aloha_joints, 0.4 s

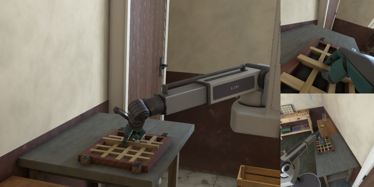R joints -55 83 194 -39 -102 150, 532 438 35, 40 0 -92, 2 -100 0, 13, tips 15 32 122, 23 60 122, 6 61 122, -8 28 65, -17 31 57. Torso joints 656. Base. Camera -90 1948 614, 34 -91 -22, -93 -36 3
[-0.953, 1.448, 0.194, -0.679, -1.776, 2.612, 0.14, 0.015, 0.032, 0.122, 0.023, 0.060, 0.122, 0.006, 0.061, 0.122, -0.008, 0.028, 0.065, -0.017, 0.031, 0.057, 0.656, 0.000, 0.000, 0.000]

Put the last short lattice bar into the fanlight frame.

[-0.951, 1.444, 0.196, -0.678, -1.771, 2.612, 0.00, 0.016, 0.047, 0.116, 0.023, 0.054, 0.121, 0.005, 0.055, 0.119, -0.008, 0.029, 0.063, -0.016, 0.031, 0.058, 0.655, 0.000, 0.000, 0.000]
